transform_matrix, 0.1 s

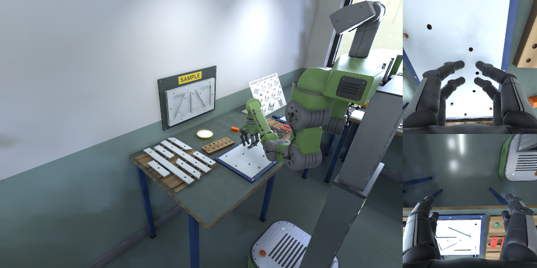R 150 -601 129, 0 0 -100, 0 100 0, 126, tips 18 -74 147, 18 74 147, -18 74 147, -18 -74 147. L 435 -10 70, -1 0 -100, 99 -11 -1, 19, tips 18 18 147, 18 -18 146, -18 -17 147, -18 17 147. Base. Camera -185 959 809, 63 -59 -51, -68 -73 0
right matrix: -1.000 0.000 -0.001 0.150 0.000 1.000 0.002 -0.601 0.001 0.002 -1.000 0.129; gripper: 0.126; thumb: 0.018 -0.074 0.147; index: 0.018 0.074 0.147; middle: -0.018 0.074 0.147; ring: -0.018 -0.074 0.147
left matrix: 0.109 0.994 -0.009 0.435 0.994 -0.109 -0.001 -0.010 -0.001 -0.008 -1.000 0.070; gripper: 0.019; thumb: 0.018 0.018 0.147; index: 0.018 -0.018 0.146; middle: -0.018 -0.017 0.147; ring: -0.018 0.017 0.147
base: 0.000 0.000 0.000

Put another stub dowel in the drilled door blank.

right matrix: -1.000 0.000 -0.002 0.150 0.000 1.000 0.001 -0.602 0.002 0.001 -1.000 0.129
left matrix: 0.109 0.994 0.001 0.483 0.994 -0.109 0.002 0.015 0.002 0.001 -1.000 0.071; thumb: 0.018 0.018 0.146
